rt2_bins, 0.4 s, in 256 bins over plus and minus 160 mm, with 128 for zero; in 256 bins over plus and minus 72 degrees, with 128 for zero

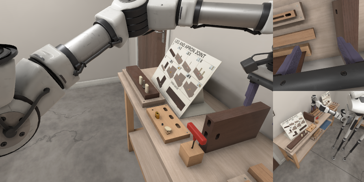R 751 -287 232, 0 0 -100, 42 91 0, 76. Base. Camera 274 -323 507, 57 64 -52, 74 -67 -2

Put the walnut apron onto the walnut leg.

0 150 149 120 128 128 128 78 128 128 128
